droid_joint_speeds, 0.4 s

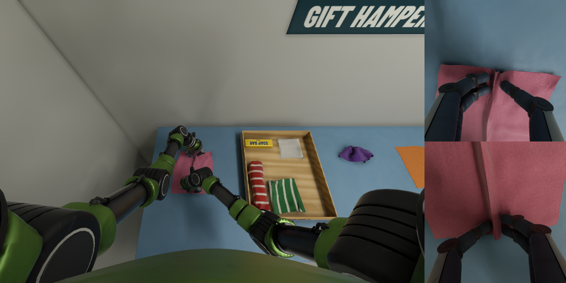R joints -45 3 71 34 -50 119, 352 109 16, 0 -3 -100, -2 -100 3, 17, tips 0 -17 144, 12 17 146, -12 18 146. L joints -6 24 42 41 -68 79, 562 103 16, 0 3 -100, -2 -100 -3, 17, tips 0 17 144, 12 -18 146, -12 -16 146. Torso joints 801. Base. Head 0 60. Camera 98 0 989, 50 0 -87, 0 -100 0

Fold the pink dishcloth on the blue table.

[-0.02, 0.01, -0.01, -0.06, -0.02, 0.05, 1.00, 0.000, 0.011, -0.003, 0.000, -0.009, -0.003, 0.000, -0.009, -0.003, -0.02, -0.02, 0.03, -0.05, 0.01, 0.04, 1.00, 0.000, -0.011, -0.003, 0.000, 0.009, -0.003, 0.000, 0.011, -0.002, 0.001, 0.000, 0.000, 0.000, 0.00, 0.00]
